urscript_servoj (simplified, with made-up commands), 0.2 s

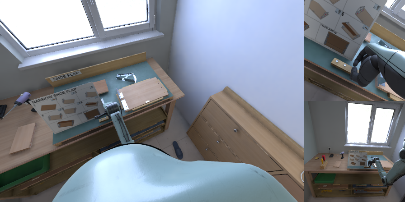R joints -2 10 102 7 -74 6, 640 75 78, 0 17 -98, 100 0 0, 0, tips 22 44 129, 25 66 131, 8 53 76, -13 51 68. Torso joints 752. Base. Head -26 54. Camera 96 -32 863, 53 -26 -80, -44 -90 0
servoj([-0.0356, 0.1717, 1.7726, 0.1227, -1.2937, 0.0983])
rq_move(255)
set_thumb([0.022, 0.044, 0.129])
set_index([0.025, 0.066, 0.131])
set_middle([0.008, 0.053, 0.076])
set_ring([-0.013, 0.051, 0.068])
set_torso([0.752])
set_base([0.000, 0.000, 0.0000])
set_head([-0.4558, 0.9352])

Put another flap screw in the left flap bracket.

servoj([-0.0199, 0.2144, 1.7748, 0.1418, -1.3426, 0.0732])
rq_move(254)
set_thumb([0.023, 0.050, 0.126])
set_index([0.026, 0.060, 0.127])
set_middle([0.008, 0.054, 0.076])
